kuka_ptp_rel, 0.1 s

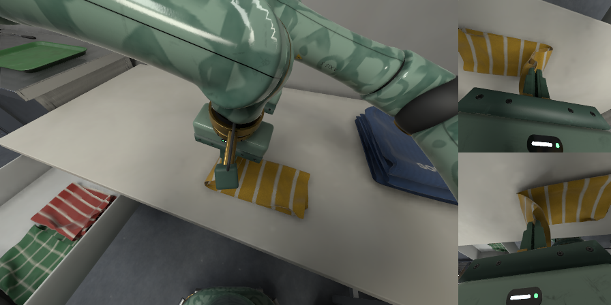R joints 108 20 -73 92 144 -122 -44, 512 -29 939, -12 19 -97, -34 -93 -13, 2. L joints 141 10 -102 115 136 -94 108, 420 2 939, 21 7 -98, 33 94 14, 2. Torso joints 169. Base. Head 0 50. Camera 224 0 1196, 64 0 -77, 0 -100 0

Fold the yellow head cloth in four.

R: PTP_REL {A1 -0.02, A2 -0.12, A3 -0.03, A4 -0.19, A5 -0.02, A6 -0.03, A7 -0.06}
R: GRIP(0.7)
L: PTP_REL {A1 -0.08, A2 0.10, A3 -0.03, A4 0.00, A5 -0.06, A6 0.00, A7 -0.08}
L: GRIP(1.7)
SET_base({forward -7.2, left -21.0, turn_left 0.01})
